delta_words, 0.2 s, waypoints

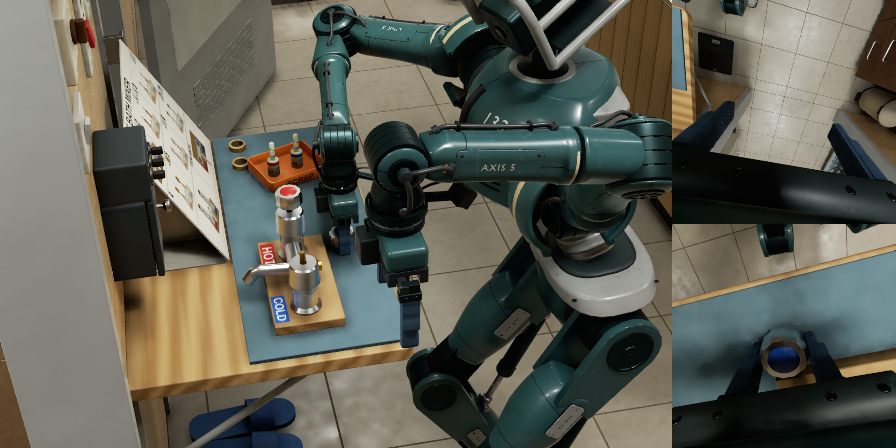R -38 1241 1639, 0 100 0, 18 0 -98, 47. L 39 867 1015, 0 100 0, 19 0 -98, 110. Base. Camera 1263, -2 59 81, 100 4 0

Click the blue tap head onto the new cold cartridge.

R right 0 tipaway 0 close 10 B500500500
